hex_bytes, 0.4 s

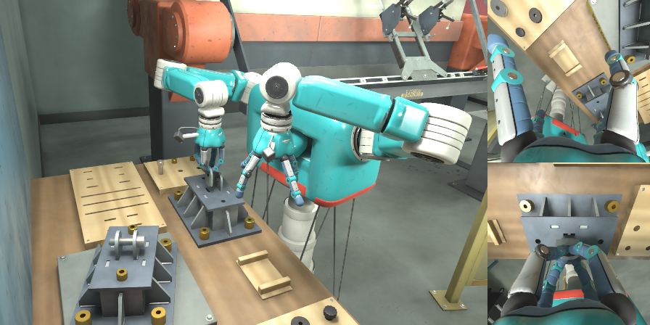R -65 479 961, 1 100 0, 31 0 95, 5, tips 0 -9 122, 9 0 123, 0 10 123, -9 0 122. L 77 376 695, -1 100 0, -82 -1 -57, 126, tips 0 71 123, 95 0 110, 0 -72 123, -90 0 114. Base. Camera 616, 3 43 90, 100 -7 0

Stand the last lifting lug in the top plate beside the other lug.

81580A8457B8858801FFF800800800800800800800800800800800800800800800800800800000800800800800800800800800800800800800800800800
